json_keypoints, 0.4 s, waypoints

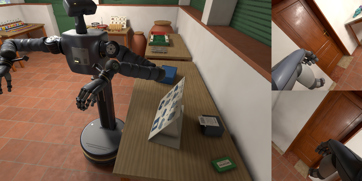R 497 -240 336, 40 16 -90, 83 34 44, 54, tips 15 12 124, 21 81 126, 4 82 125, -13 82 121, -27 84 109. L 498 242 335, 41 -16 -90, -84 33 -44, 56, tips 15 -11 124, 21 -82 125, 4 -82 125, -12 -83 122, -27 -85 109. Base. Camera 946 589 780, -80 -20 -57, -24 97 0
{"right": {"points": [448.8, -259.2, 444.5, 466.6, -252.2, 320.3, 528.2, -227.0, 352.6], "thumb": [14.9, 12.3, 124.3], "index": [20.7, 81.3, 125.5], "middle": [4.0, 81.5, 125.1], "ring": [-12.6, 82.4, 121.5], "little": [-27.1, 84.3, 108.9]}, "left": {"points": [448.8, 261.3, 442.5, 466.2, 254.3, 318.1, 529.4, 229.3, 351.3], "thumb": [15.1, -11.2, 124.1], "index": [21.0, -81.8, 125.2], "middle": [4.1, -81.9, 125.1], "ring": [-12.3, -82.8, 122.0], "little": [-27.4, -84.6, 109.2]}, "base": [0.0, 0.0, 0.000]}

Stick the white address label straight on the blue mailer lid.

{"right": {"points": [450.2, -259.9, 444.8, 467.7, -252.9, 320.7, 529.4, -227.7, 352.8], "thumb": [15.1, 12.2, 124.3], "index": [20.6, 81.4, 125.5], "middle": [4.0, 81.6, 125.1], "ring": [-12.7, 82.7, 121.5], "little": [-27.9, 84.9, 109.3]}, "left": {"points": [449.8, 261.5, 442.9, 465.9, 254.8, 318.2, 529.7, 228.9, 351.2], "thumb": [15.1, -11.3, 124.1], "index": [20.9, -81.9, 125.2], "middle": [4.1, -82.3, 125.9], "ring": [-12.3, -83.4, 121.9], "little": [-27.5, -84.8, 109.2]}, "base": [36.2, 2.8, 0.164]}
